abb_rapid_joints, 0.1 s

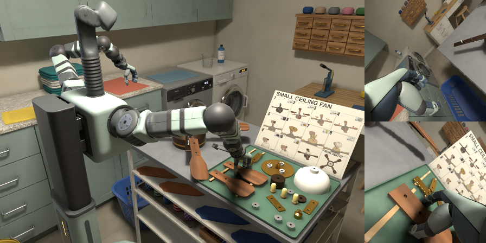R joints 136 63 14 111 23 16 -55, 487 -373 22, 0 0 -100, 100 -1 0, 57, tips 13 4 105, 20 74 105, 5 74 105, -8 34 55. L joints 170 62 44 123 79 -9 -28, 425 330 283, 0 0 -100, -99 -17 0, 48, tips 13 -9 104, 17 -70 106, 4 -70 105, -10 -71 103. Torso joints 728. Base. Camera -383 -919 712, 63 66 -42, 72 -69 -1
T_ROB_R: MoveAbsJ [136.0,63.5,14.4,111.3,23.2,15.9,-55.2], vmax, fine, tool0;
T_ROB_R: g_MoveTo 57.5;
T_ROB_R: Set_thumb [13.1,4.4,104.6];
T_ROB_R: Set_index [19.9,74.5,105.4];
T_ROB_R: Set_middle [5.0,74.5,105.0];
T_ROB_R: Set_ring [-8.2,33.8,55.1];
T_ROB_L: MoveAbsJ [170.0,61.9,43.6,123.1,78.6,-8.6,-28.1], vmax, fine, tool0;
T_ROB_L: g_MoveTo 48.0;
T_ROB_L: Set_thumb [12.7,-9.1,104.3];
T_ROB_L: Set_index [17.3,-69.9,105.6];
T_ROB_L: Set_middle [3.5,-69.5,105.2];
T_ROB_L: Set_ring [-10.5,-70.6,102.6];
Set_torso [727.5];
Set_base [0.0,0.0,0.0];

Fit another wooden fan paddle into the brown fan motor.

T_ROB_R: g_MoveTo 51.1;
T_ROB_R: Set_thumb [13.1,8.4,104.6];
T_ROB_R: Set_index [19.9,70.5,105.4];
T_ROB_R: Set_middle [5.0,70.0,105.0];
T_ROB_R: Set_ring [-8.2,33.6,54.3];
T_ROB_L: g_MoveTo 48.2;
T_ROB_L: Set_thumb [12.6,-8.8,104.1];
T_ROB_L: Set_index [17.9,-70.3,104.8];
T_ROB_L: Set_middle [3.3,-70.0,105.7];
T_ROB_L: Set_ring [-10.4,-70.7,102.6];
Set_base [0.1,0.1,0.0];
